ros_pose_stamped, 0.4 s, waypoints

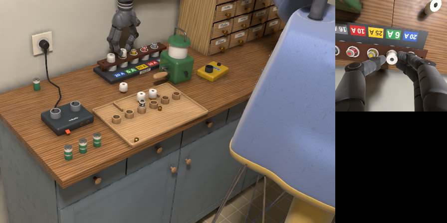R 814 -111 962, 0 1 -100, 21 98 1, 27, tips 0 -26 176, 15 24 178, -15 24 177. Camera -201 1221 1817, 41 -71 -57, -83 -55 9
pose: {position: {x: 0.8137, y: -0.1113, z: 0.9620}, orientation: {x: 0.108, y: 0.994, z: 0.004, w: 0.001}}
gripper: {position: 0.0270}
thumb: {thumb_x: 0.0000, thumb_y: -0.0255, thumb_z: 0.1762}
index: {index_x: 0.0152, index_y: 0.0242, index_z: 0.1780}
middle: {middle_x: -0.0152, middle_y: 0.0238, middle_z: 0.1775}

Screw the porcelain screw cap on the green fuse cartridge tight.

pose: {position: {x: 0.8152, y: -0.1105, z: 0.9623}, orientation: {x: -0.297, y: 0.955, z: 0.003, w: 0.004}}
gripper: {position: 0.0291}
thumb: {thumb_x: 0.0000, thumb_y: -0.0268, thumb_z: 0.1762}
index: {index_x: 0.0152, index_y: 0.0255, index_z: 0.1780}
middle: {middle_x: -0.0152, middle_y: 0.0254, middle_z: 0.1775}
